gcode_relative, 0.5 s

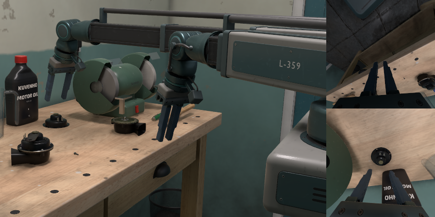R 987 -289 979, 34 -12 -93, 33 94 0, 51. L 483 -75 975, 27 -15 -95, 50 86 0, 15. Camera 13 922 1289, 42 -88 -22, -90 -44 4

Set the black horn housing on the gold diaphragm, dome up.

T1 G91 G1 X0.6 Y0.2 Z-17.2
T2 G91 G1 X-0.2 Y0.0 Z-17.2
